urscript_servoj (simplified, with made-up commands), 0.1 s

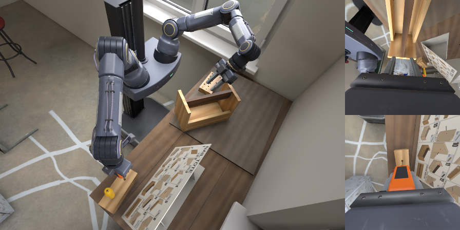R joints 25 30 -29 64 1 73 -147, 412 -597 230, 0 0 -100, 99 14 0, 42. L joints 7 55 57 69 -25 84 104, 474 -40 295, -32 -47 -82, 83 -55 -1, 38. Torso joints 591. Base. Camera 647 -676 970, -26 47 -84, 79 61 9
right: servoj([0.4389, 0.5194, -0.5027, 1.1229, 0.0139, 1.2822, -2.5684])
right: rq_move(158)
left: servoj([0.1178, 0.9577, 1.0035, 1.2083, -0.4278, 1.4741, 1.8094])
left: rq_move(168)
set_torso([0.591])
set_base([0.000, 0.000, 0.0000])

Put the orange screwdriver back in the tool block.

right: servoj([0.4418, 0.5202, -0.5013, 1.1393, 0.0141, 1.2646, -2.5701])
right: rq_move(181)
